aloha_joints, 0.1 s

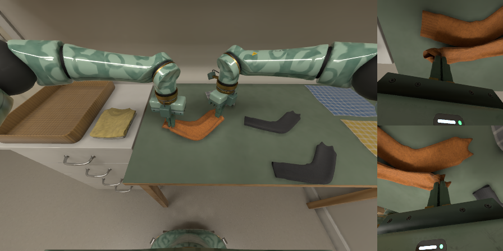R joints 114 24 -110 84 -103 90 -14, 573 -127 876, -1 1 -100, 68 -73 -2, 2. L joints 115 20 -109 94 -104 89 -146, 518 67 878, -2 -1 -100, -17 -99 1, 2. Torso joints 224. Base. Head 0 50. Camera 194 0 1253, 64 0 -77, 0 -100 0
[2.013, 0.347, -1.900, 1.633, -1.822, 1.556, -2.548, 0.02, 1.996, 0.427, -1.924, 1.458, -1.804, 1.575, -0.245, 0.02, 0.224, 0.000, 0.000, 0.000, 0.000, 0.874]

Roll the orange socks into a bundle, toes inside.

[2.005, 0.310, -1.900, 1.555, -1.810, 1.561, -2.587, 0.00, 1.987, 0.404, -1.929, 1.373, -1.793, 1.580, -0.322, 0.01, 0.224, 0.000, 0.000, 0.000, 0.001, 0.874]
